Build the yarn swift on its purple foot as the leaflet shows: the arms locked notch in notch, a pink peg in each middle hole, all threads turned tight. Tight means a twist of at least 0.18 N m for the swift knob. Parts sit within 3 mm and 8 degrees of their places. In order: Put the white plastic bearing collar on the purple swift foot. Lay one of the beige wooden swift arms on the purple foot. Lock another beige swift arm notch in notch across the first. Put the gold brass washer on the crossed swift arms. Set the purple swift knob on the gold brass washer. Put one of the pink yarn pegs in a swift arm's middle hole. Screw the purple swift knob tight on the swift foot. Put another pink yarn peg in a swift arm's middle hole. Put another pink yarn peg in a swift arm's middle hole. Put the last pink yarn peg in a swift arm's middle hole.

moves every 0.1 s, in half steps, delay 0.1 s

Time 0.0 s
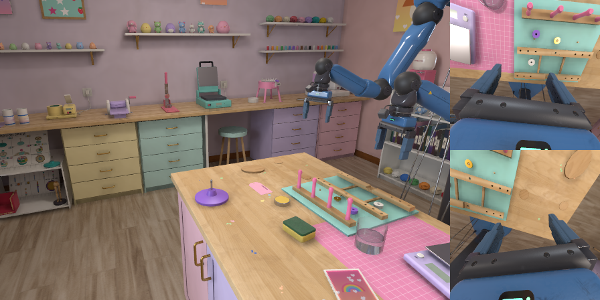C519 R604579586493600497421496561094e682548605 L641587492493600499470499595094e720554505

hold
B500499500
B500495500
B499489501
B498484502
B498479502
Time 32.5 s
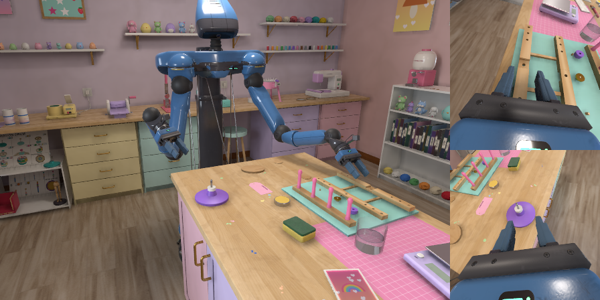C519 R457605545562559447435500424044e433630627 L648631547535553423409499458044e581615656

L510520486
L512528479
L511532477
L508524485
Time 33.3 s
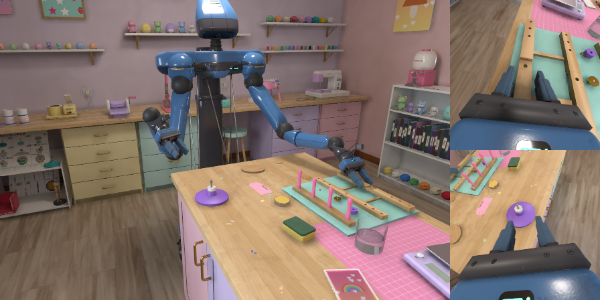C519 R457605545562559447435500424044e433630627 L651639541535553423409499458044e584610651

L501500502501500497460
L499500503502500499460
L498498501500500500460
hold
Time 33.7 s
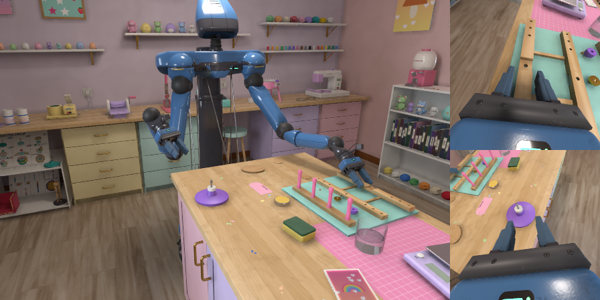C519 R457605545562559447435500424044e433630627 L651639541535553423409500458033e584610651

L500500500500500500467
hold
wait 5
L500488500
L496474499500502500500
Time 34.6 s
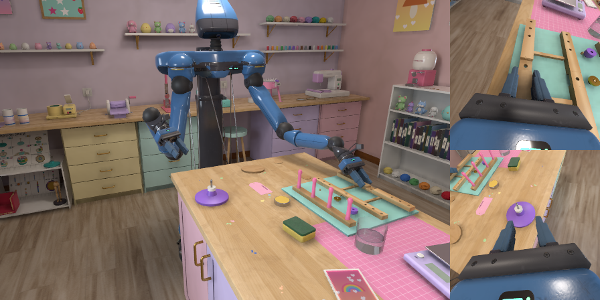C519 R457605545562559447435500424044e433630627 L651639541535553423409500458029e584610651

L487452498500506500500
L476436497500510500500
L454426494500518500500
L432428491500528500500
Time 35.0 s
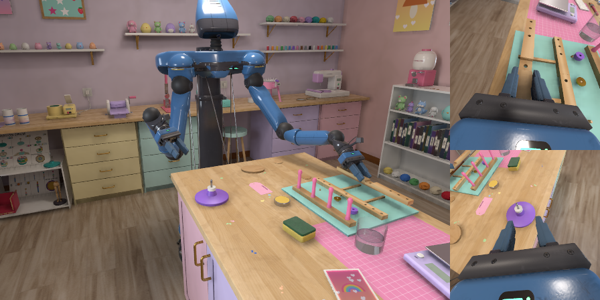C519 R457605545562559448435500424044e433630627 L648630541532553422407500462029e583610651

L410436488498534501500
L390446486498536501500
L379460485500538500500
L373470485500540500500
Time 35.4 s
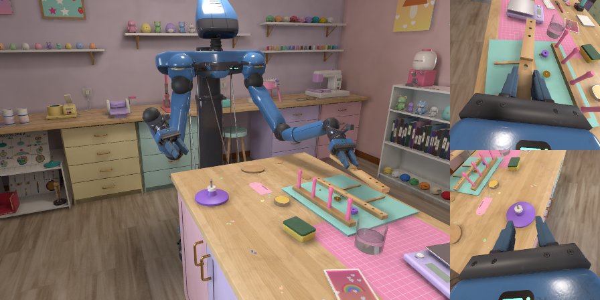C519 R457605545562559447435500424044e433630627 L626615539510553416401500489029e579612651

L369480487500540500500
L367486485498540501500
L365490486498540501500
L365496488500538500500
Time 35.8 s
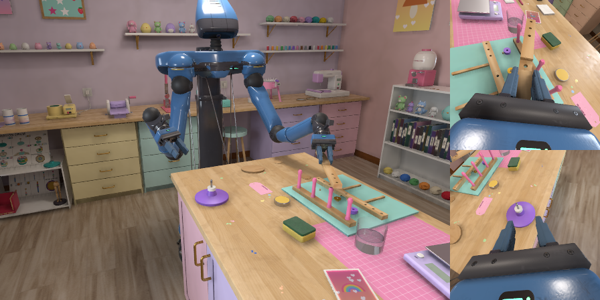C519 R457605545562559447435500424044e433630627 L597611536484553417402501519029e572614649

L368500489501538502500
L368502489501540502500
L368504491500540500500
L368506491500538500500
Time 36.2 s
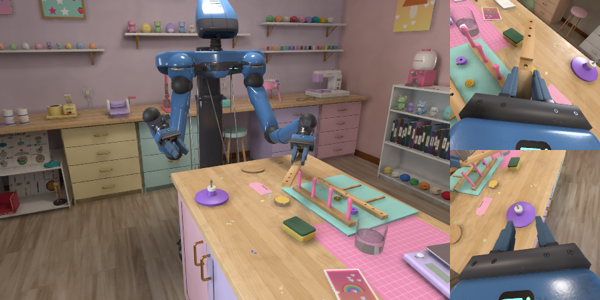C519 R457605545562559447435500424044e433630627 L567611535461554425412500547029e565614646

L369506493498538501500
L369508493498540501500
L371512492501538502500
L374514494501538502500
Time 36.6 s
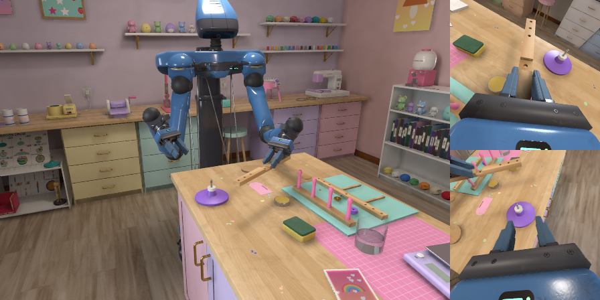C519 R457605545562559447435500424044e433630627 L538613533440553440430500571029e557611640

L374514494500538500500
L376514495500536500500
L382514495500532500500
L395514495498528501500
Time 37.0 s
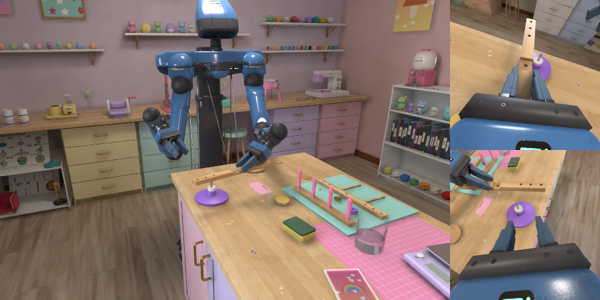C519 R457605545561559447435500424044e433630627 L510617532426554460452500588029e547603633

L419510497498518501500
L447508499500510500500
L474504498
hold
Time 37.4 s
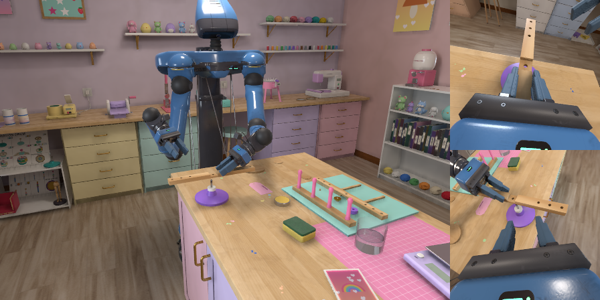C519 R457605545562559447435500424044e433630627 L493620532421553470464500593029e542598629

hold
L503498501
hold
L502498499
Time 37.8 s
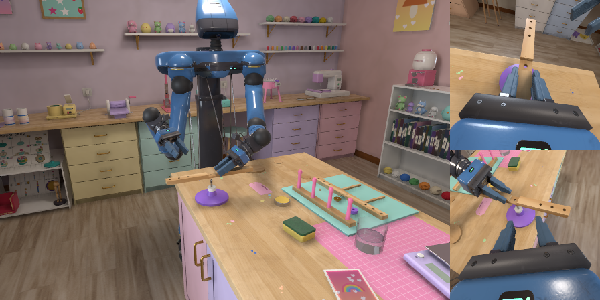C519 R457605545562559448435500424044e433630627 L493619532421553470464500593029e542598629

L502498499501500502500
L502504499
L502512499
L502518499
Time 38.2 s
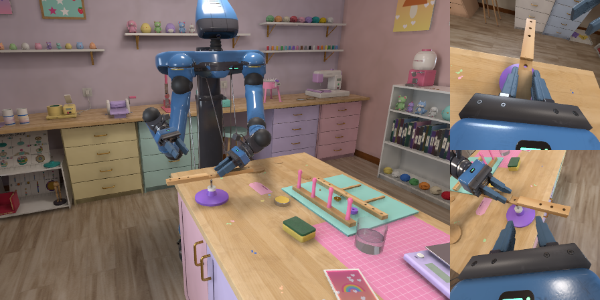C519 R457605545562559447435500424044e433630627 L494620532421553470464500593029e542597629

L502522499
L501522502
L501518502
L500516500
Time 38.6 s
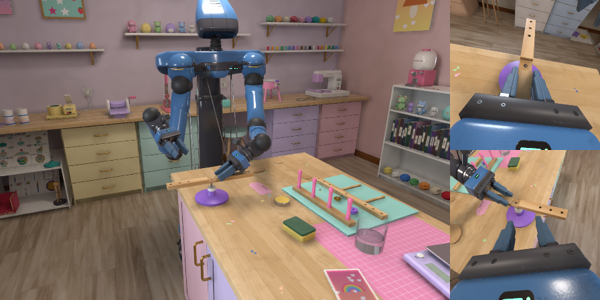C519 R457605545562559447435500424044e433630627 L494626532421553470464500593029e542598629

L500510500
hold
hold
hold
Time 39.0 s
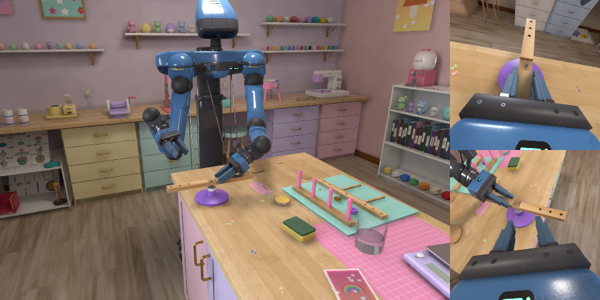C519 R457605545562559448435500424044e433630627 L494627531421553470464500593029e542598629

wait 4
R503500484500504500500 L501506502
R506500466500506500500 L501512502
R509502444497510499500 L501516502
R513502426497514499500 L500514500500500500511
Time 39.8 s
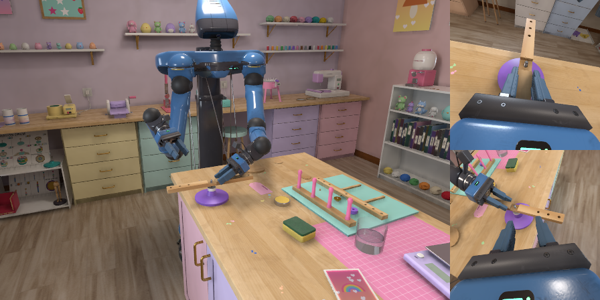C519 R458605541560559446433500425044e434629626 L494629532421553470464500593029e542598629

R516502415499516498500 L500508500
R517502410497518499500
R516504408497520497500
R515502406497520497500
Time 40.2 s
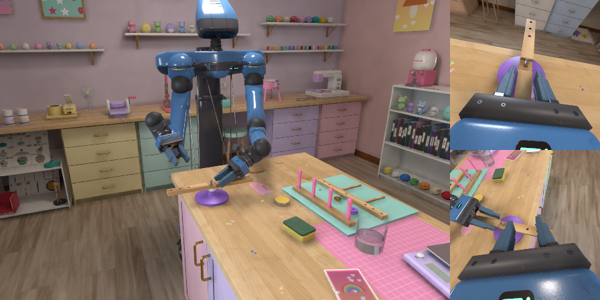C519 R461606520554557438424500435044e437623616 L494631531421553470464500593040e542598629

R515502406496520499500
R515502406496520499500
R516502408497518499500
R514502409497518499500 L503498501
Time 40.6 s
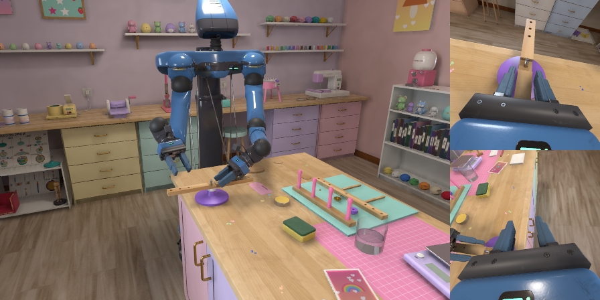C519 R464607499545555430416500446044e441616606 L494631532421553470464500593040e542598629

R513502413496518499500 L513486506
R514502422496518499500 L527472510
R510500440497514499500 L547460516
R508498460497508499500 L564450523500498500500
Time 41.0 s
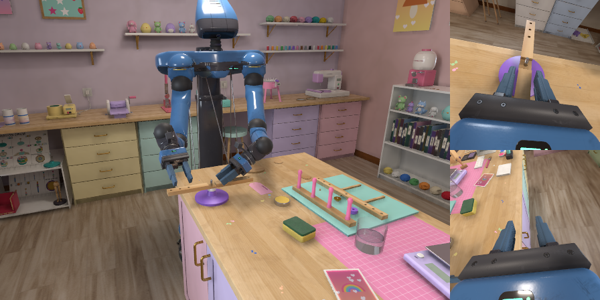C519 R467608480536554424410500457044e444607598 L498626533421553470464500593040e545601631

R504498480 L582448524499494498500
L590454525501494497500
R498498501500502500500 L597462525502492499500
L601470525502490499500
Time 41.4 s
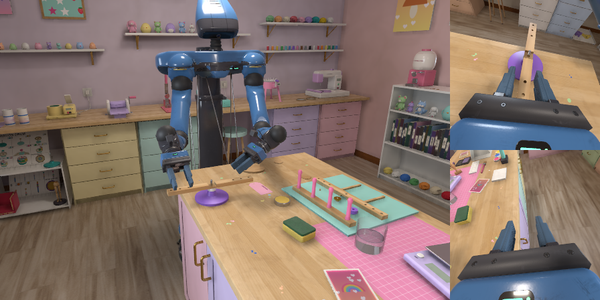C519 R468608477535553423409500459044e445605597 L514617537423554467460500592040e551604634

L603478525501490497500
L605486524501490497500
L606492522501490497500
L606496522502490499500
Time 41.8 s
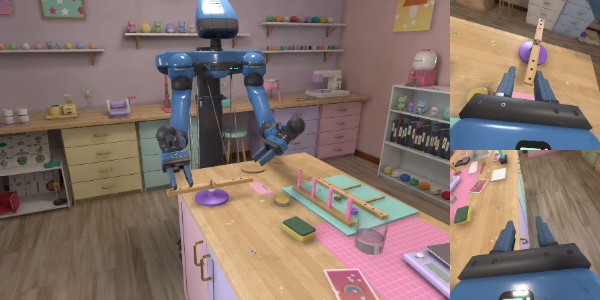C519 R467608477534553423409500460044e445605597 L540612543427556460452500588040e564607639

L608500521502490499500
L608506521501490497500
L606510520501488497500
L603514518501490497500
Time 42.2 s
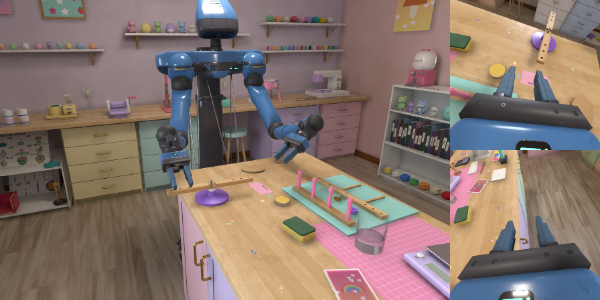C519 R467608477534553423409500460044e445605597 L565612547431557455445500584040e575606642

L601514517501490497500
L592514516501490497500
L570514513501492497500
L547510508
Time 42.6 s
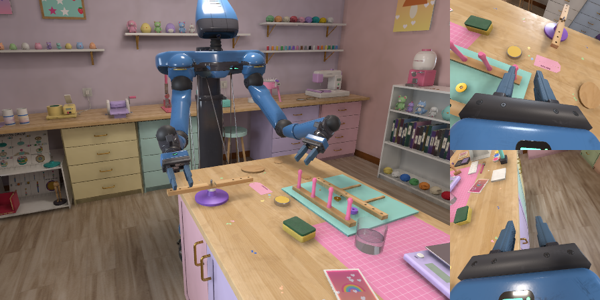C519 R467608477534553423409500460044e445605597 L586616550435558450439500579040e583603644

L522504503
L507500502500498500500
hold
hold
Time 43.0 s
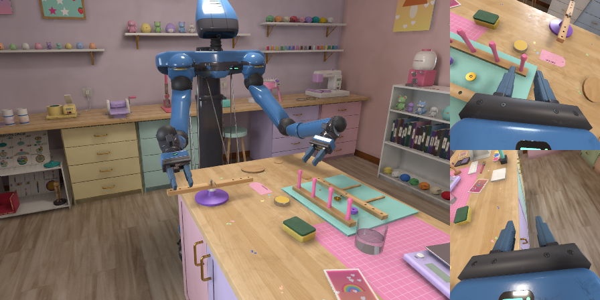C519 R467608477534553423409500460044e445605597 L591617551436558450438500578040e585603645

hold
B500504500
B500510500
B500517500
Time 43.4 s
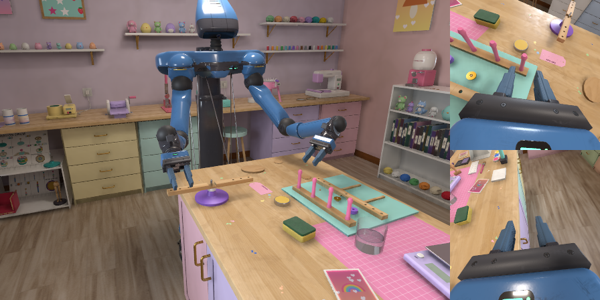C519 R468608477534553423409500460044e446605597 L591617551437559450438500578040e585603645

B499524501
B499531501
B499538500
B500543500
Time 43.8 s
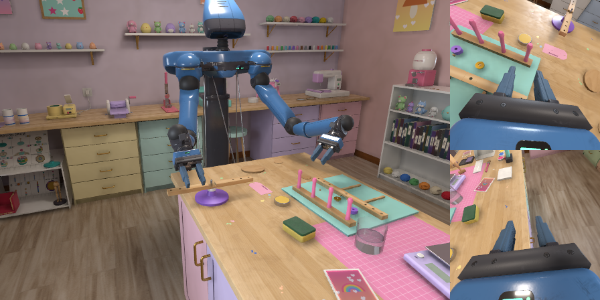C519 R482608482534553423409500459044e460605602 L605617556437558449437500578040e599603651

B499548501
B499553501
B499558501
L501498502 B499562501
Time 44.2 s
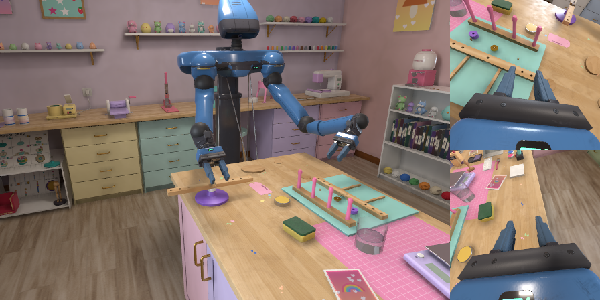C519 R504608491535553423409500459044e482605611 L627617565437558449437500578040e621603659

B499565501
B499567501
B499568501
B499569501
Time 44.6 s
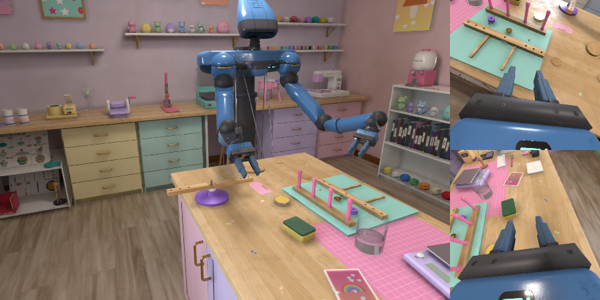C519 R533608502535553423409500459044e510605622 L655617577437558449437500578040e649603671

B499570502
B498570502
B498568501
B499565501
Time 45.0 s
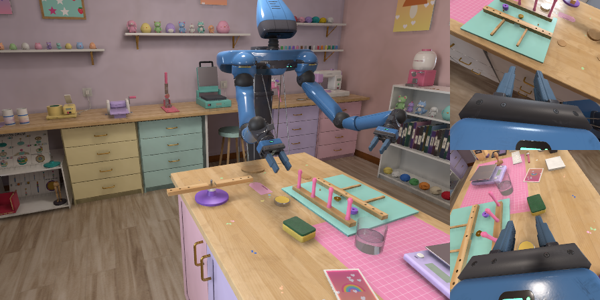C519 R559608512535553423409500459044e532605631 L682617588437558449437500577040e671603680

B499563501
B499560501
B499556501
B499552501
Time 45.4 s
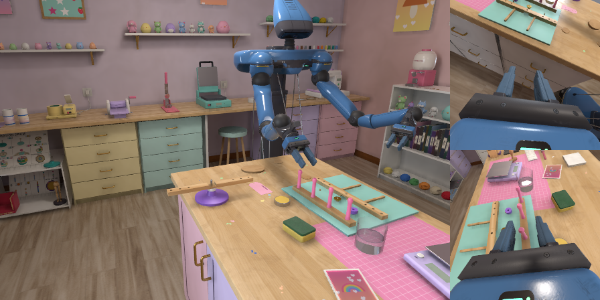C519 R589608524535553423409500458044e565605644 L711617600437558449436500577040e703603694

B499546501
B499540501
B500534500
B500528500
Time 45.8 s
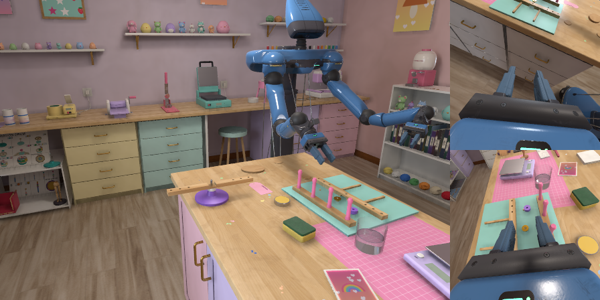C519 R606608531535553423409500458044e582605650 L728617607437558448436500577040e721603701

B500521501
B499514501
B500507500
hold
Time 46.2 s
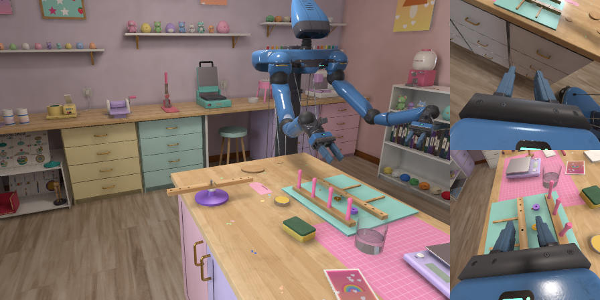C519 R613608533535553423409500458044e588605653 L735617610437558448436500577040e727603703

hold
hold
hold
hold
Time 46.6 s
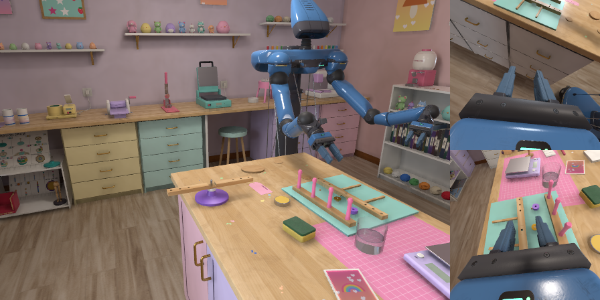C519 R612608533536553423409500458044e588605653 L734617609437558448436500577040e727603703

R503514503
R508532504
R513554506 L497498499
R516570511
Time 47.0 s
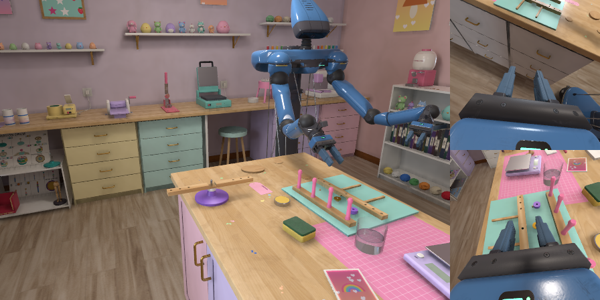C519 R614613534536553423409500458044e589607654 L734617609437558448436500577040e727603703

R519576513
R518572511500502500500 L500500500499500498500
R513558508
R508538506
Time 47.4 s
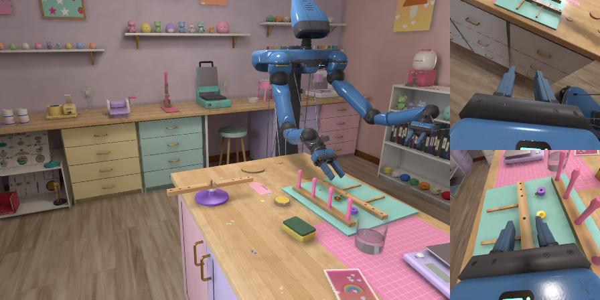C519 R618629536535553423409500459044e590612659 L734617609438559448436500577040e727603703

R505518503
R501504502
hold
hold
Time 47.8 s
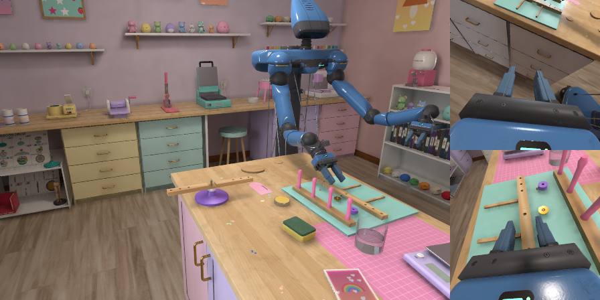C519 R618633536535553423409500459044e591613660 L734617609438559448436500577040e727603703

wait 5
R504508494
R508520487498500501500
R509530482
R511534482
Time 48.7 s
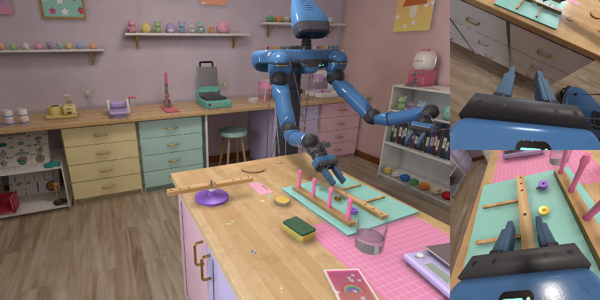C519 R620636534535553423409499459044e591612659 L734617609438559448436500577040e727603703

R508526485
R503516491
hold
R500500500
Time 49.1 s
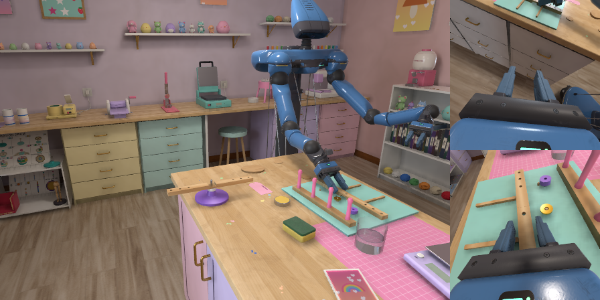C519 R621641531535553423409499459044e592609656 L734617609438559448436500577040e727603703

R500500500500500500460
R500500500500500500460
R500498500500500500460
R501500502500500500460
hold
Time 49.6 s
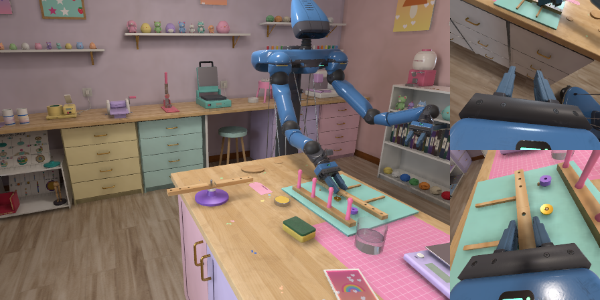C519 R621641531535553423409499459029e592609656 L734617609438559448436500577040e727603703

hold
hold
hold
R497488503
R494476508
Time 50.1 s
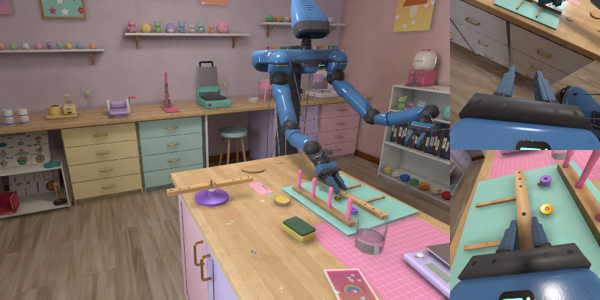C519 R621641532535553423409499459029e592609657 L734617609438559448436500577040e727603703

R484458516
R473444526
R459436537
R447436543
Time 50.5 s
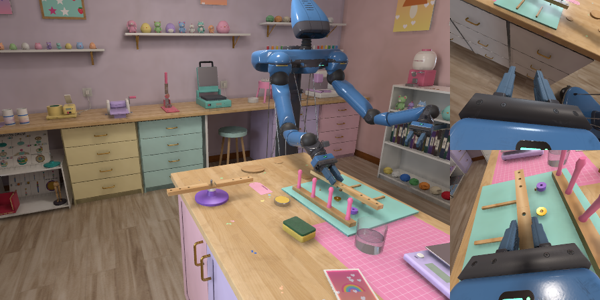C519 R617631536535553423409499459029e590613659 L734617609438559448436500577040e727603703

R434442541499502498500
R425450535
R417456530500502500500
R410462526
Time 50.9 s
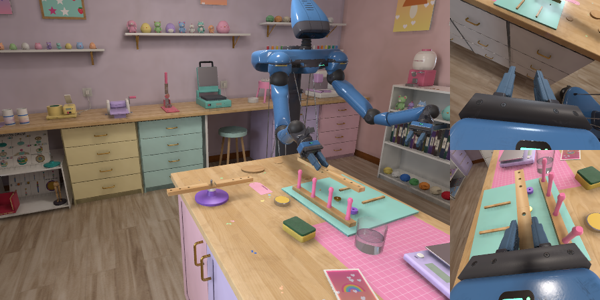C519 R599618546534553422408500460029e582618665 L734617609438559448436500577040e727603703

R406470523
R405476519500502500500
R404480515
R401482514
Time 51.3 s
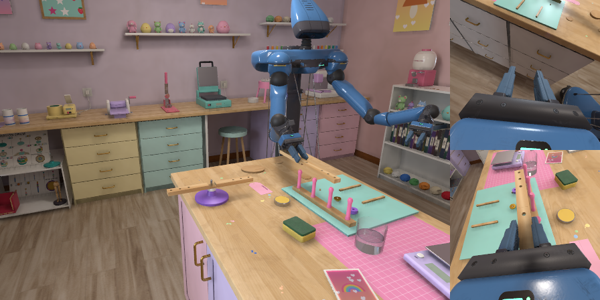C519 R578613551533553422408500461029e573618666 L734617609438559448436500577040e727603703

R400488510500502500500
R401492507
R401494506
R401496506500502500500
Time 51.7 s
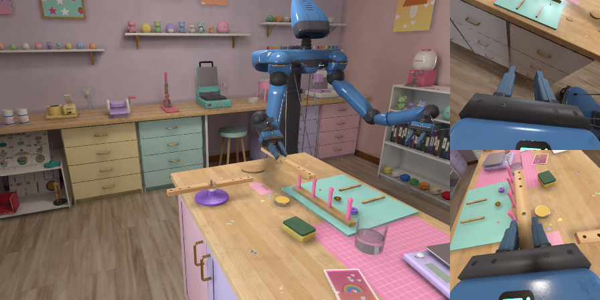C519 R559611553532553422408500462029e565616666 L734617609438559448436500577040e727603703

R406498504
R417500502498502501500
R435500501
R456502500500502500500
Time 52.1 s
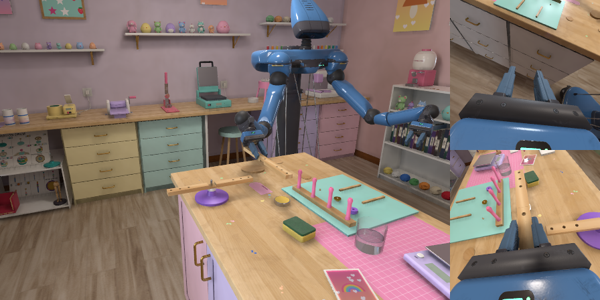C519 R538611554531553421407500463029e554611666 L734617609438559448436500577040e727603703

R477500501
hold
hold
hold
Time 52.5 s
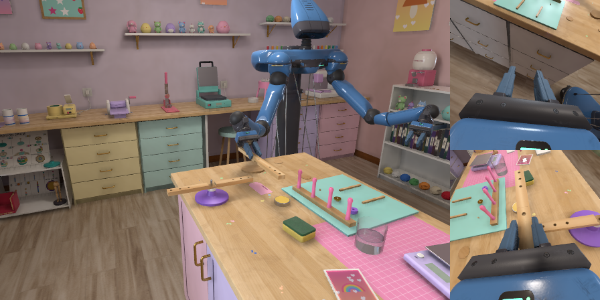C519 R535612554531553421407500463029e552610665 L734617609438559448436500577040e727603703

hold
B500499500
B500493500
B500483499
B500471499
